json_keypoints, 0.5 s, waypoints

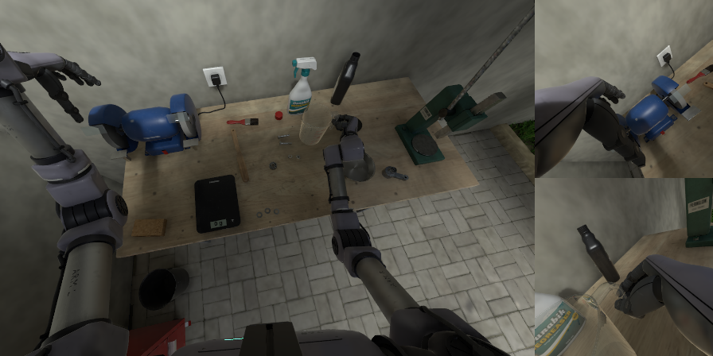R 713 -336 988, 76 38 -52, 45 -89 0, 4, tips 15 36 124, 21 55 125, 5 55 125, -11 51 122, -29 52 110. L 593 425 1278, 0 0 -100, -100 0 0, 96, tips 15 12 123, 26 -105 124, 5 -106 125, -16 -106 122, -40 -102 103. Base. Camera 216 -4 1620, 36 -3 -93, -7 -100 0
{"right": {"points": [621.0, -382.4, 1050.0, 707.3, -325.7, 987.7, 718.1, -347.2, 987.8], "thumb": [15.3, 36.0, 124.5], "index": [21.1, 55.1, 125.3], "middle": [5.0, 55.0, 125.1], "ring": [-11.1, 51.1, 122.5], "little": [-29.0, 51.6, 109.8]}, "left": {"points": [592.5, 424.8, 1398.2, 534.5, 424.8, 1278.2, 650.5, 424.8, 1278.2], "thumb": [15.0, 12.0, 123.1], "index": [25.9, -105.4, 124.4], "middle": [5.0, -106.2, 125.3], "ring": [-16.1, -106.3, 121.7], "little": [-39.7, -102.0, 103.2]}, "base": [0.0, 0.0, 0.000]}

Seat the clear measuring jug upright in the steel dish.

{"right": {"points": [620.6, -382.4, 1072.6, 707.9, -327.5, 1010.4, 716.9, -345.4, 1010.4], "thumb": [20.0, 75.2, 104.0], "index": [19.1, 35.1, 115.3], "middle": [5.0, 44.0, 119.1], "ring": [-10.2, 43.9, 118.3], "little": [-29.3, 50.9, 109.7]}, "left": {"points": [592.5, 424.7, 1398.2, 534.6, 424.7, 1278.2, 650.6, 424.7, 1278.2]}, "base": [0.1, 0.0, 0.000]}
